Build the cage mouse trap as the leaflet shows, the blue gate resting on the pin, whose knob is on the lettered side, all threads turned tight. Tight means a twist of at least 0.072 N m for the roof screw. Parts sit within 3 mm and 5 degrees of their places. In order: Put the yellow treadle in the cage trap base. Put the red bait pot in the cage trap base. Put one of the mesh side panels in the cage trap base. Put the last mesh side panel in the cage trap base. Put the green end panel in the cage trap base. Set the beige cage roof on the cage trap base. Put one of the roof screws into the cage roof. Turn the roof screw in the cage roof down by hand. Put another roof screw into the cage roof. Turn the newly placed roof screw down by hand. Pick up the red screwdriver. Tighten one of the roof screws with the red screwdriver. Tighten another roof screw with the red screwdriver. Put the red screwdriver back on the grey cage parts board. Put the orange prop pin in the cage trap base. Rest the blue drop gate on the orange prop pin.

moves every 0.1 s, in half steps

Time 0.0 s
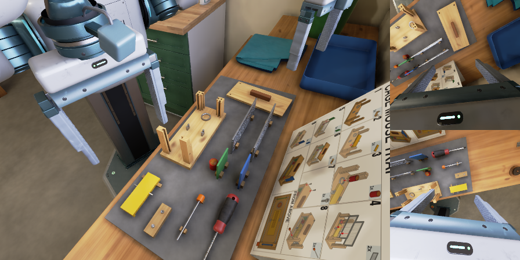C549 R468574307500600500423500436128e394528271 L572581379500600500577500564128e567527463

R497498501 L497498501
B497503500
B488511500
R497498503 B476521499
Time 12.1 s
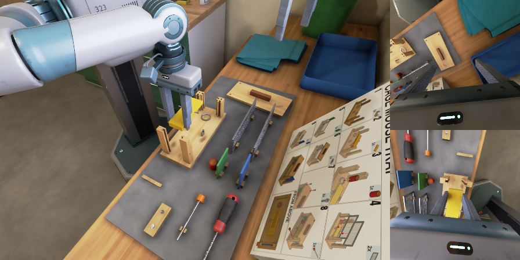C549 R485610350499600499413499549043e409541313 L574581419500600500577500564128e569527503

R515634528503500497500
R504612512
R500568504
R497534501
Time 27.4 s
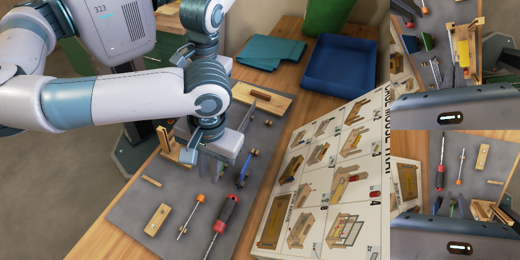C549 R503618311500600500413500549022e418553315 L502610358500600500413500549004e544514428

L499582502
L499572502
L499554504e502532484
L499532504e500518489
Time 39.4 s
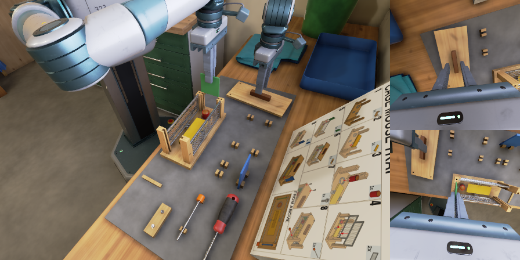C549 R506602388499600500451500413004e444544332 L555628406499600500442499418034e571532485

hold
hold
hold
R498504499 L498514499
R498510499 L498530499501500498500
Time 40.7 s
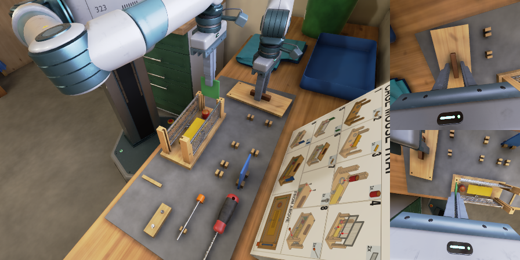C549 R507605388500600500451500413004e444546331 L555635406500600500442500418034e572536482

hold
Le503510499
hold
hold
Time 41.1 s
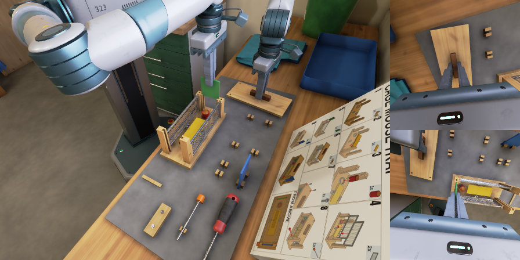C549 R507605388500600500451500413004e444546331 L555635406500600500442500418015e573536483

hold
hold
R496524499
R498550499
R497576501
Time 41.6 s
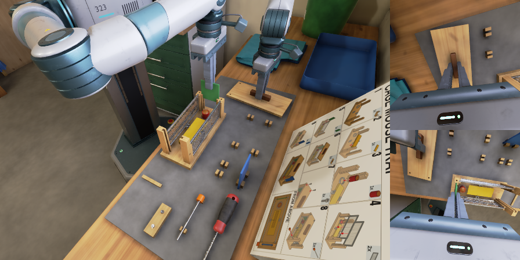C549 R507610388500600500451500413004e444548331 L555635406500600500442500418015e573537483

R497582501
R497572501
R496554500
R497532501
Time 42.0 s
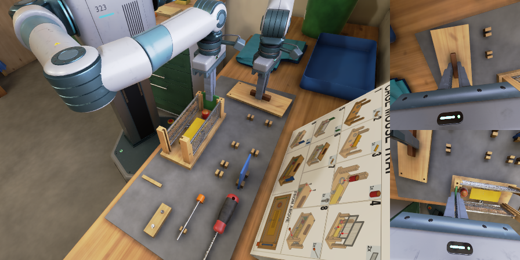C549 R507621388500600500451500413004e444556331 L555635406500600500442500418015e573537483

R497514501500500500514
hold
hold
hold
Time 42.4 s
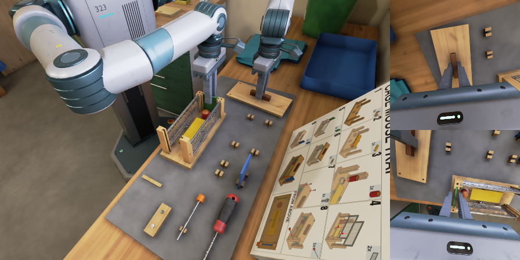C549 R507623388500600500451500413018e444557331 L555635406500600500442500418015e573537483

hold
hold
R498494499
R496476500
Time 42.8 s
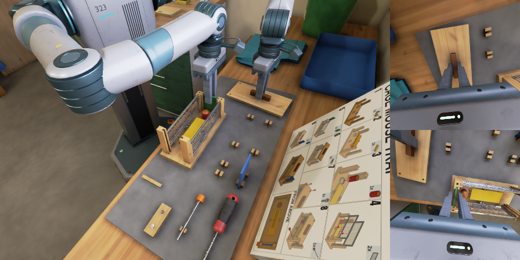C549 R507623388500600500451500413018e444557331 L555635406500600500442500418015e573537483

R495456496500502500500
R487446478500510500500
R478446452500520500500 L496492500
R464448412500536500500 L494464498500502500500
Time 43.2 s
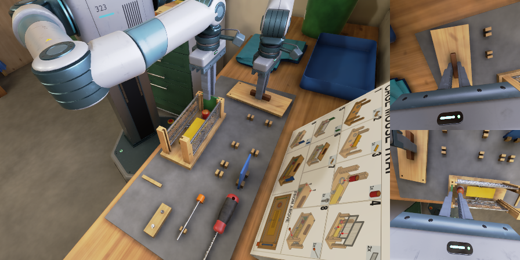C549 R505616385500600500447500415018e442553329 L555635406500600500442500418015e573537483

R451448381500548500503 L486426492500508500500
R443450358500558500500 L464390481500524500500
R437454350500562500500 L436370466500544500500
R435462345500564500500e384480445 L404378449500568500500e473436438
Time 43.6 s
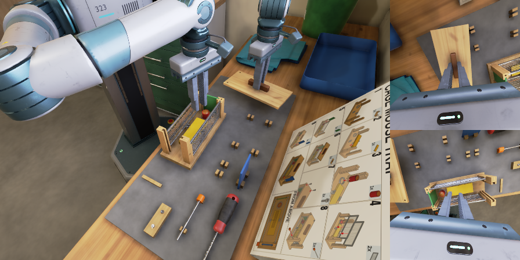C549 R496607361500600500422500437021e426549319 L549619402500600500430500428015e571530482

R437468341500566500500e386484452 L382398433500584500500e467440409
R435478340500566500500e391490461 L363428421500598500500e463452384
R435486340500566500500 L353452415500604500500e458468369
R435498340498566499500 L350474412500606500500e453484358
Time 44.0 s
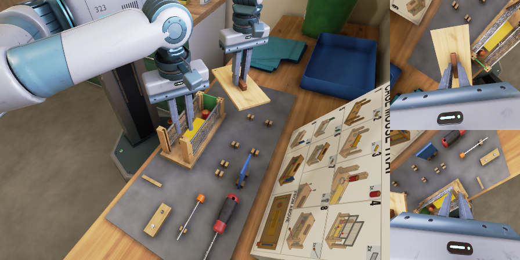C549 R487604335500600501405500470021e408546311 L527607389501600500403501475015e565521466

R437510341498566499500 L346488410500606500500e446496351
R437530345498564499500 L350502407499602502500e438510348
R440552353500562500500 L354514407499596502500e432520352
R449584370499554502500 L377522414499576502500e436526371
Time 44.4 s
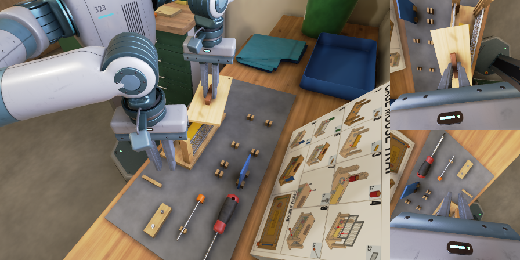C549 R477609309501600501400500506021e393549308 L503608374501600501405500531015e556521441

R457608392497546501500 L406524428499556502500e444528398
R470620425497532501500 L443518454497532501500
R482614458
R493580484498508499500
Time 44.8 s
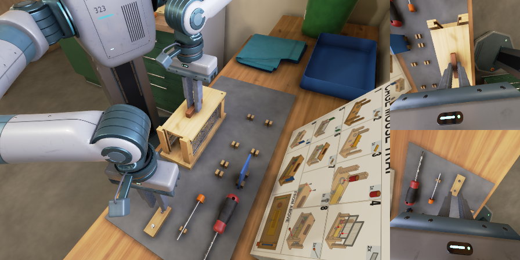C549 R472628297500600501403500524021e388559306 L494611365500600500413500549015e548524428

R499540497
hold
hold
hold
hold
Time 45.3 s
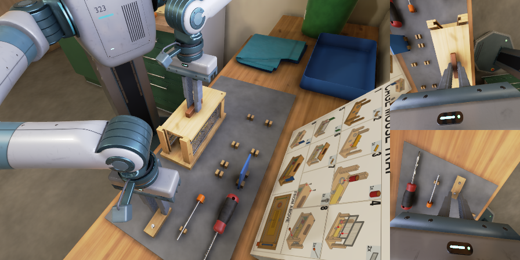C549 R472631296500600500403500525021e387562306 L494611366500600500413500549015e548524428

hold
hold
R502498505 L502498505
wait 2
R503496503
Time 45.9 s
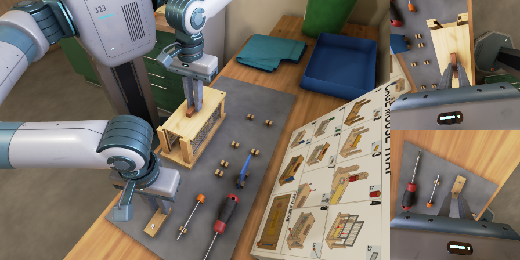C549 R472631297500600500403500525021e387562306 L494611366500600500413500549015e549524428

R501496503
hold
hold
R499518504 L498504499
R499538504 L497510497
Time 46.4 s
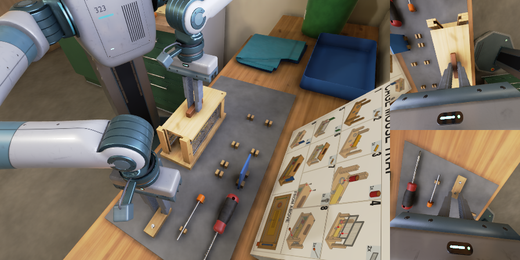C549 R472632297500600500403500525021e388562306 L494611366500600500413500549015e549524428

R499538504 L497516497
R499524504 L498516499
hold
R499500504 L499504504500500500500
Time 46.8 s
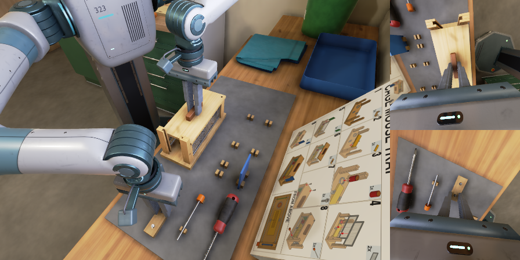C549 R472637297500600500403500525021e387564307 L494614365500600500413500549015e549526427

hold
R499498502500500500479
hold
R501498503
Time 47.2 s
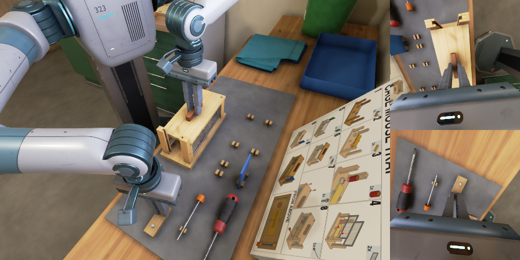C549 R472637297500600500403500525008e387564307 L494614365500600500413500549015e548526427

L501498503
hold
hold
L501500503500500500514
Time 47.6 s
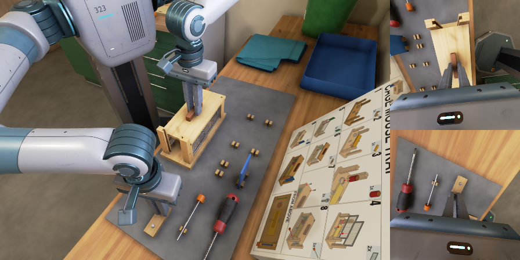C549 R472637297500600500403500525008e387564306 L494614365500600500413500549015e548526427

hold
hold
L499498502
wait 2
L499494502
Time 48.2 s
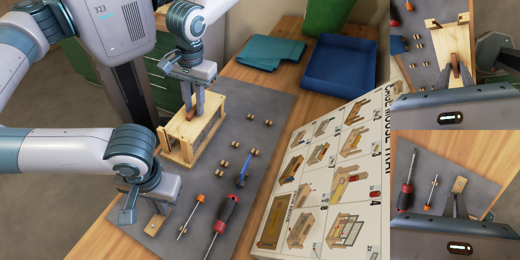C549 R472637297500600500403500525008e387564306 L494614365500600500413500549029e548526427

L500476504
L503458508
L515448528495500502500
L530448555491500505500
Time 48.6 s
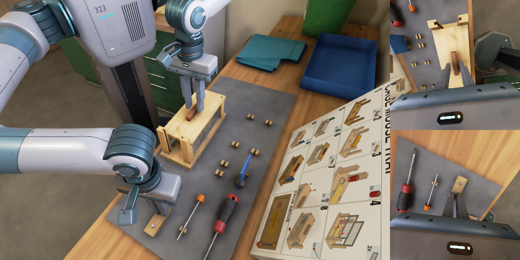C549 R472637297500600500403500525008e387564306 L494610366500600500413500549029e549524429

L552452592484500509500
L568454620480500513471e592496675
L578456639475500514500
L581460647474500516500
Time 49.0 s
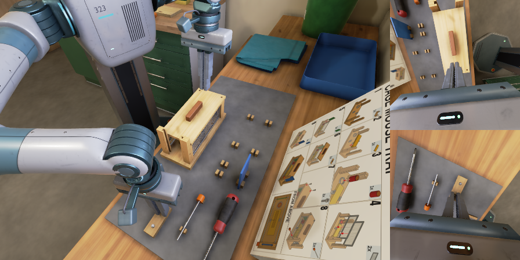C549 R472637297500600500403500525008e387564306 L504602383494599489413500549000e562522454

L579466646474500516500
L576470643477500514500e547562747
L567478624480500513500e524564721
L554488601483500510500e505560681
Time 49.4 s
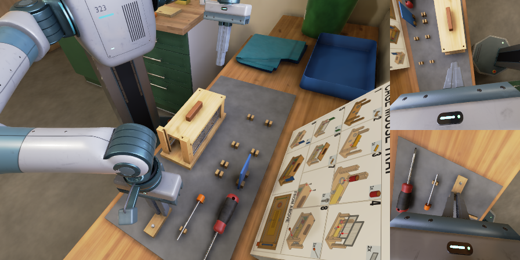C549 R472637297500600500403500525008e387564307 L517597405486596474413501549000e571530495

L534494565
L516498535
hold
hold
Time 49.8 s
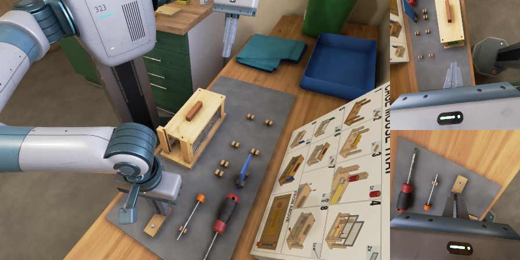C549 R472637297500600500403500525008e388564307 L521596414483594470413500549000e571536510

hold
L499498502
R499482502
R499450502
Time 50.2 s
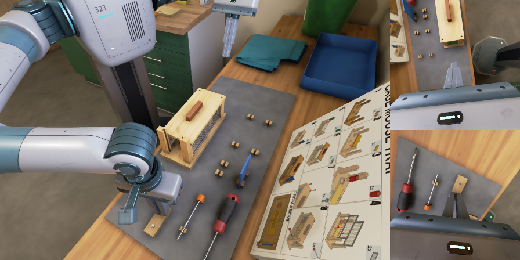C549 R472636297500600500403500525008e388564307 L521596414484594470413500549000e571536510

R506410513500492500500
R513372531500478500500
R527358561500458500500
R543364591500436500500
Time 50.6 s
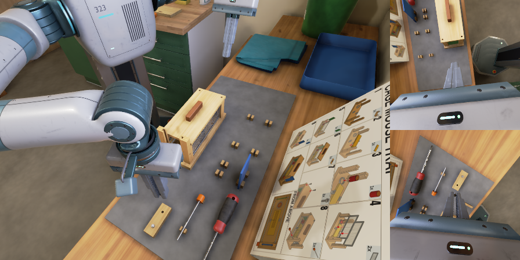C549 R475616303501600500401501511008e389556307 L521596414484594470413500549000e571536510

R557386616499418502500e571438516
R567412635499402502500e582448520
R572438648502394501500
R576460655502388501500
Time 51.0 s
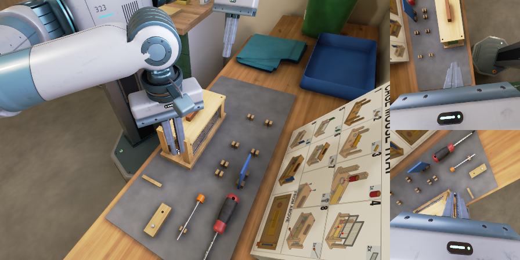C549 R486602324500600499409500458008e401547310 L521596414484594470413500549000e571536510

R579476659502386501500
R579490659500384500500
R578500661500384500500
R578510661501384498500
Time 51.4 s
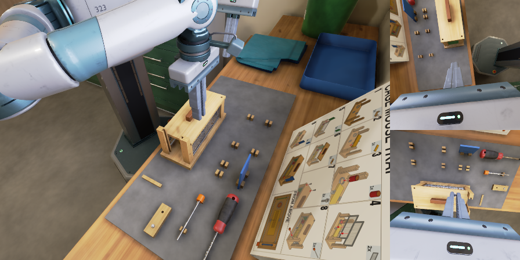C549 R499601350500600499454499411008e420545316 L521596414484594470413500549000e571536510

R579520659503384499500
R577532656503386499500
R569540644501396498500
R557546620501414498500
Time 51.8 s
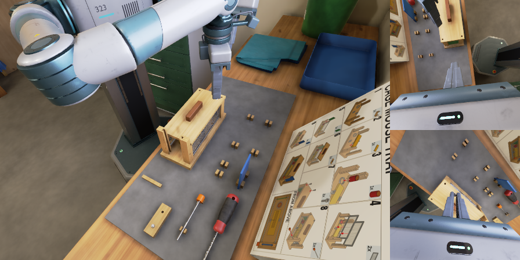C549 R512606375500600500515500401008e440549328 L521596414484594470413500549000e571536509

R539540585501438498500
R520526547
hold
R499502504501496498500
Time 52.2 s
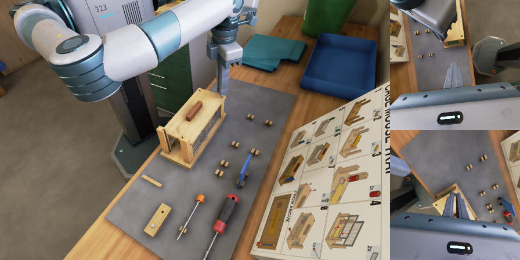C549 R516611383500600500535500406008e447552334 L521596414484594470413500549000e571535509

hold
hold
hold
hold
hold
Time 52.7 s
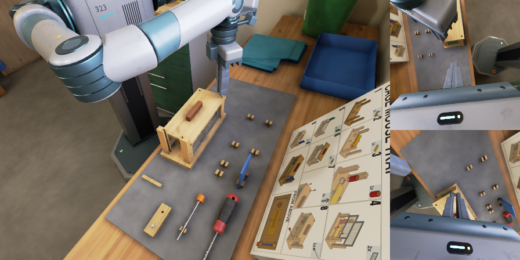C549 R516611383500600500535500406008e447553333 L521596414484594470413500549000e571536509

R494498498
hold
R494498498
hold
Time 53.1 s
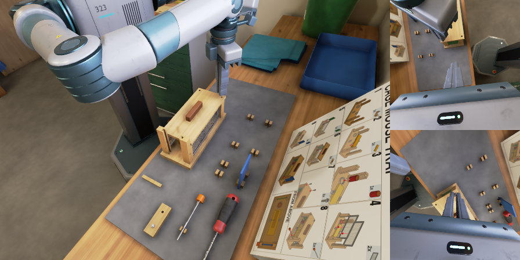C549 R516611383500600500535500406008e447553333 L521596414484594470413500549000e571536509

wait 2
R498506499
R498512499499500502500
R498512499
R498506499
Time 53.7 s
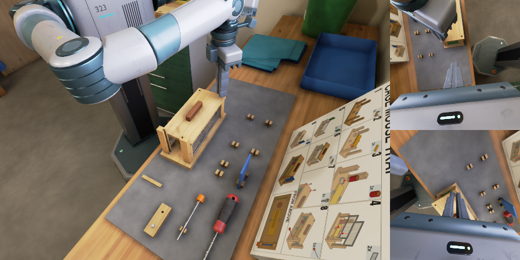C549 R516612383499600500535500406008e447553333 L521596414484594470413500549000e571536509

hold
hold
R497506501e500500500
R497510501
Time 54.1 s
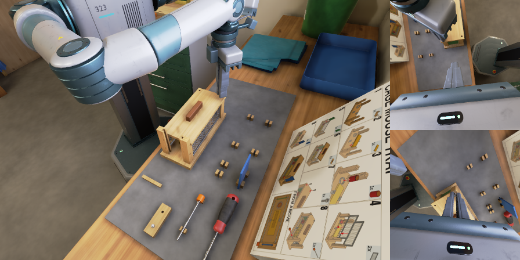C549 R516613383499600500535500406008e447554333 L521596414484594470413500549000e571535509

R497510501
R498506499500508500500
R496502499500546500500
R496500499498592499500
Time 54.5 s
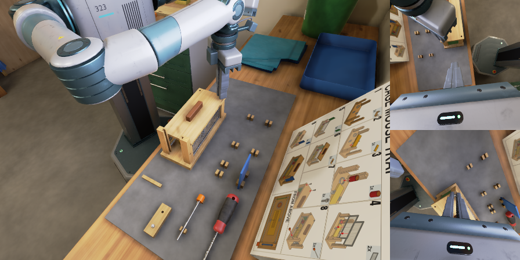C549 R516614383499600500530500404008e447554333 L521596414484594470413500549000e571535509

R496500499498628499500
R496500499500642500500
R496500499500646500500
R496500499500648500500
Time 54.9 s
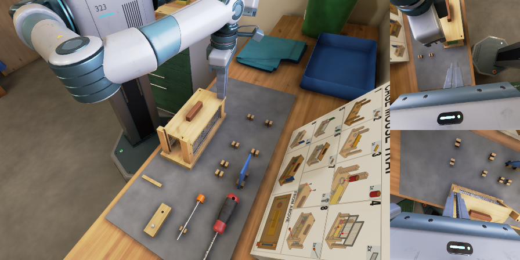C549 R516614383500600500457500410008e447553333 L521596414484594470413500549000e571535509

R496500499500648500500
R496500499500648500500
R496500499500648500500
R496500499499650502500
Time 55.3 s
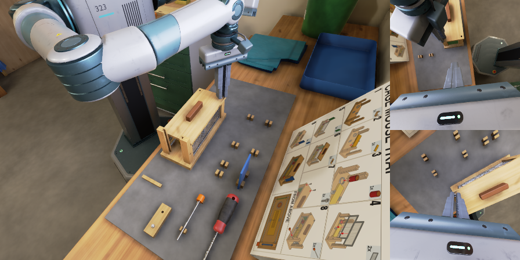C549 R516614383500600500404500471008e447552333 L521596414484594470413500549000e571535509

R496500499499650502500
R496500499497648501500
R496500499498648499500
R496500499498648499500
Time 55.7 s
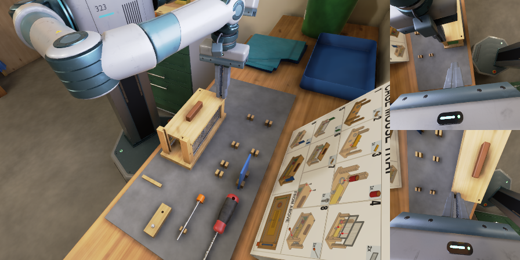C549 R516614383500600500409500542008e447550333 L521596414484594470413500549000e571535509

R496500499500648500500e501486503
R494500498500648500500
R494500498500648500500
R494500498499650502500
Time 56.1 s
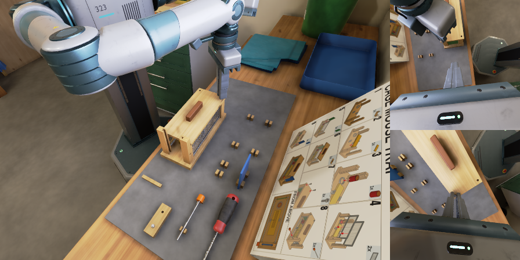C549 R516614383500600500481500598008e447548333 L521596414484594470413500549000e571535509

R496500499499650502500
R496500500499648502500
R496500500497648501500
R496500500497648501500
